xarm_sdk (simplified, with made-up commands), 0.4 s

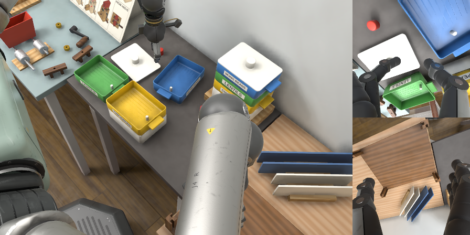R 448 -291 302, 0 0 -100, 0 100 0, 126, tips 0 -75 145, 23 74 147, 0 74 147, -23 74 147. L 576 320 119, -1 1 -100, -26 -96 0, 39, tips 0 31 145, 23 -103 129, 0 -26 147, -23 -102 130. Base. Camera 217 -479 1028, 27 47 -84, 88 -47 2
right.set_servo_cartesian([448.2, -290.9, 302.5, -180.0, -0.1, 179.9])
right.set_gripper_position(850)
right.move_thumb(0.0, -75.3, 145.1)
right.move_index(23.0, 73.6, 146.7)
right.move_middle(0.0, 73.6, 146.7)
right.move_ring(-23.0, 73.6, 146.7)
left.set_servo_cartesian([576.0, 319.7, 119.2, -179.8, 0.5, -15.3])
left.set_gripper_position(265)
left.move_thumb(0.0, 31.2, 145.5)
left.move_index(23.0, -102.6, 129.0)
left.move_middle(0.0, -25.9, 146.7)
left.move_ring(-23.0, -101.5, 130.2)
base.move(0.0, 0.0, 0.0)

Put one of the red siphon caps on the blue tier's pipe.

right.set_servo_cartesian([448.2, -290.6, 302.7, -180.0, -0.2, 179.9])
left.set_servo_cartesian([610.8, 370.3, 100.4, -179.6, 0.0, -0.7])
left.set_gripper_position(233)
left.move_thumb(0.0, 27.6, 144.6)
left.move_index(23.0, -103.6, 129.0)
left.move_middle(0.0, -25.2, 146.7)
left.move_ring(-23.0, -102.2, 129.8)
